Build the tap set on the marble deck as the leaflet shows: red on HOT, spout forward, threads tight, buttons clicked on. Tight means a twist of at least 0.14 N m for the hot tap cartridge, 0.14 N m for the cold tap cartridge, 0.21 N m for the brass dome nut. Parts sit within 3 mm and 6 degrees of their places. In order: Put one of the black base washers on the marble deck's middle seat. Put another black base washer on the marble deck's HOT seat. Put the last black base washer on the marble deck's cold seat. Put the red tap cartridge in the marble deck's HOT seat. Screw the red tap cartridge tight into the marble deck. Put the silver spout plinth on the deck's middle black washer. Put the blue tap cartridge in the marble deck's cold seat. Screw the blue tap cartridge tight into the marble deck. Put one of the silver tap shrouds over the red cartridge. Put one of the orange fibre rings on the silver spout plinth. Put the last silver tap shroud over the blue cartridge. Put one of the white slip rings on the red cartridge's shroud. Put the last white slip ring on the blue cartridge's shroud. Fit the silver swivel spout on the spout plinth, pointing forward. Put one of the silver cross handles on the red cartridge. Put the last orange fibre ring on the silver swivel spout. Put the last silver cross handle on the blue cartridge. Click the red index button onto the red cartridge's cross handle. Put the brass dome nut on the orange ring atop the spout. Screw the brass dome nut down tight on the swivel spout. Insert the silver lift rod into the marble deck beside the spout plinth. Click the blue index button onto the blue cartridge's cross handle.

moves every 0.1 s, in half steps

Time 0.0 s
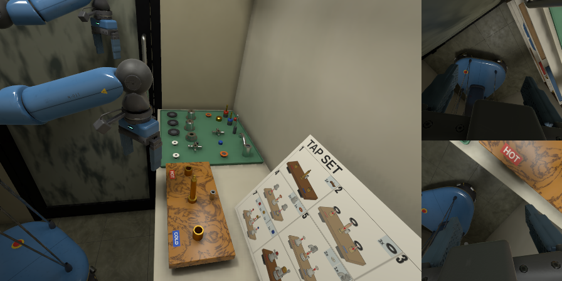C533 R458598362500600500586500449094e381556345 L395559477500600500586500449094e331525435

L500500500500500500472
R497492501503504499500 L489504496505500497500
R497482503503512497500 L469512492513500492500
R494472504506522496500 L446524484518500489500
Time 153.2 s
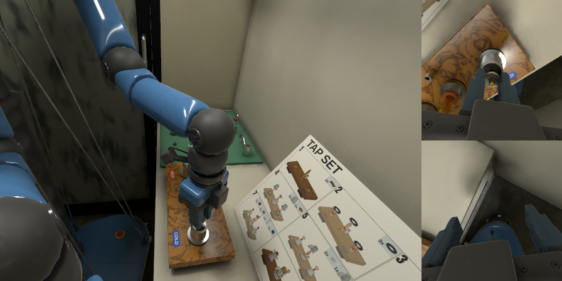C533 R473598259519597484434500425094e406567319 L501603322500600500438500422022e446540380

L500532500500500500514
L500520500
L500506500
hold
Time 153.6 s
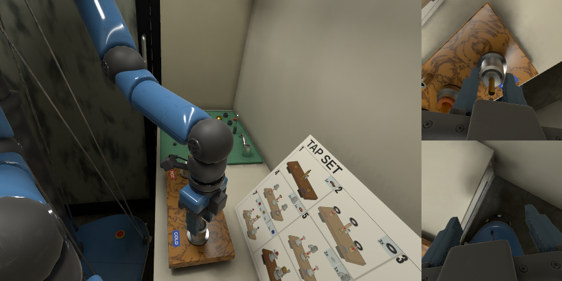C533 R473598259519597484434500425094e406567319 L501607321500600500438500422036e447540380

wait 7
L499498502
hold
hold
hold
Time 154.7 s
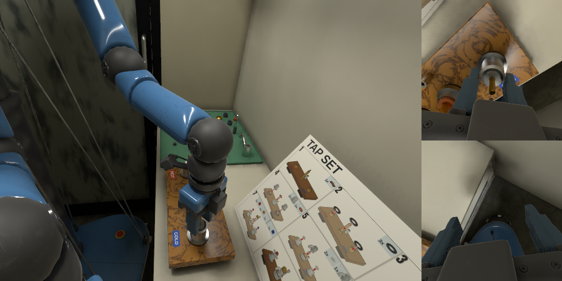C533 R473598259519597484434500425094e406567319 L501607322500600500438500422036e446540380

L500476500
L501450502
L506434514500504500500
L513430533498506499510
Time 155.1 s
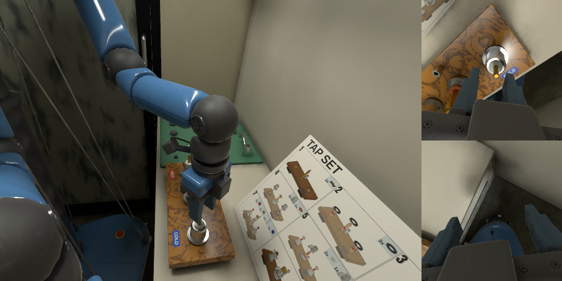C533 R473598259519597484434500425094e406567319 L502597323500600500437500422036e446541381

L525450557499512498500
L535478579499516498500
L541500589498518499500
L542512591497518497500
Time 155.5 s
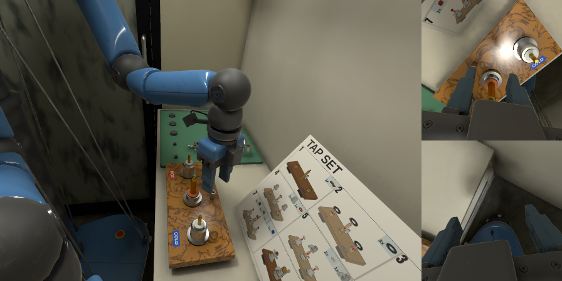C533 R473598259519597484434500425094e406567319 L510591341502600497428500431046e447546390

L542516591497518497500
L543516590499520498500
L543516590499520498500
L540516591497518497500
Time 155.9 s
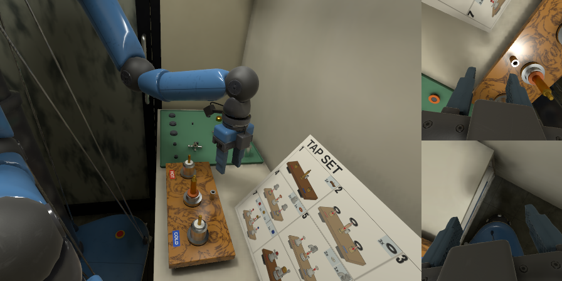C533 R473598259519597484434500425094e406567319 L519595361504600495418500443046e448550401

L541516589497518497500
L541516589497518497500
L542516591497518497500
L540516591497518497500
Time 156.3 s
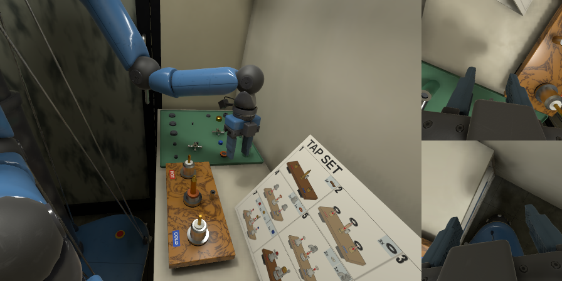C533 R473598259519597484434500425094e406567319 L529599382504599491411500455046e450552410

L541514589496518499500
L541514589496518499500
L540516591497518497500
L541516589497518497500
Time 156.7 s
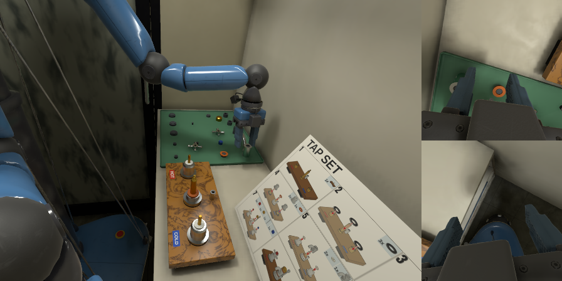C533 R473598259519597484434500425094e406567319 L538602402504599487405500468046e455550419

L541514589497518497500
L537514582496518499500
L526520560498512499500
L517522536501506498500
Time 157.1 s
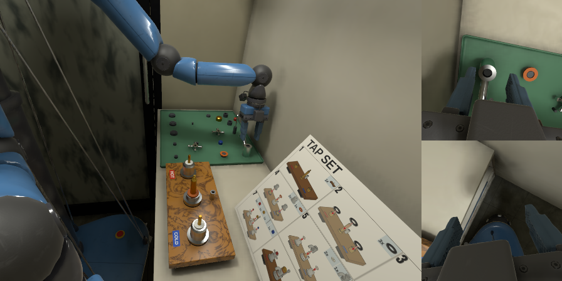C533 R473598259519597484434500425094e406567319 L545607417503599484402500479046e463544427

L506514516
L501502504
L500498500500500500500
hold
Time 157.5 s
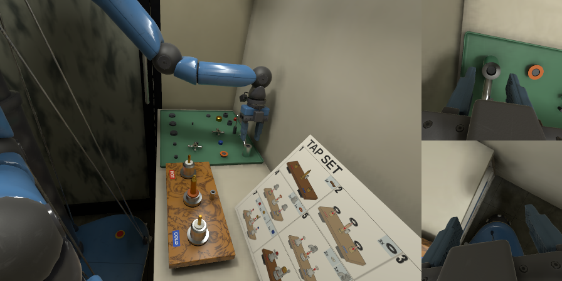C533 R473598259519597484434500425094e406567319 L545607419503599484402500479046e464543428

hold
L501522498500502500500
L499542498
L499546498
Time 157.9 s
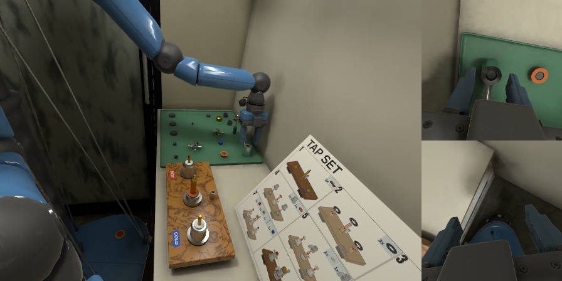C533 R473598259519597484434500425094e406567319 L545614418503599484402500480046e464543428

L500542500
L500538500
L500534500500500500477
L500520500
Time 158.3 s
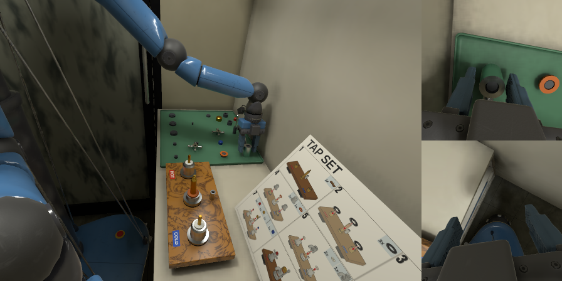C533 R473598259519597484434500425094e406567319 L545621418503599484402500480046e467540427

L500506500501498498500
hold
hold
hold
L499498502
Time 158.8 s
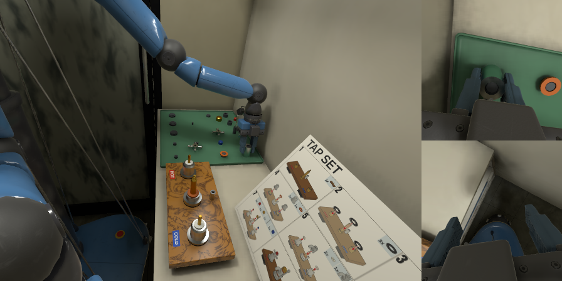C533 R473598259519597484434500425094e406567319 L545622418504599484402500480032e467540427

L499496502
L500492500
L500476500
L500458500
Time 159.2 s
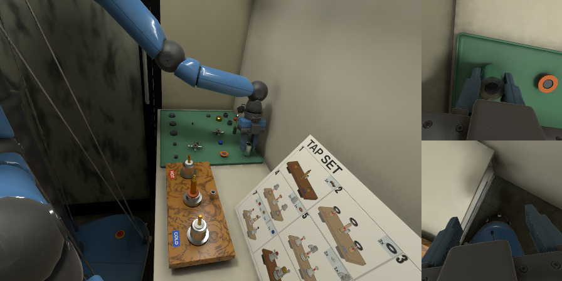C533 R473598259519597484434500425094e406567319 L545619418504599484402500480032e466541427

L500450500
L498450499499498502500
L493450490499494502500
L485452479500486500500
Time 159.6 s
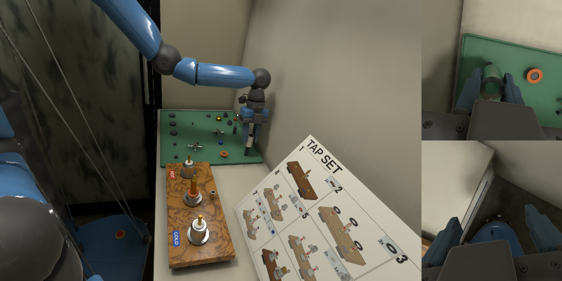C533 R473598259519597484434500425094e406567319 L545609418504599484403500477032e463544427

L475466466502478501500
L467478455502472501500
L465484450500468500500
L465486450500468500500
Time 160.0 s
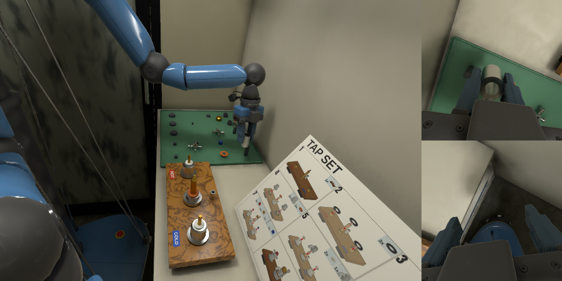C533 R473598259519597484434500425094e406567319 L537603407508599486411501455032e455551423

L466486451499468502500
L466486451499468502500
L466484451502468501500
L464484452502468501500
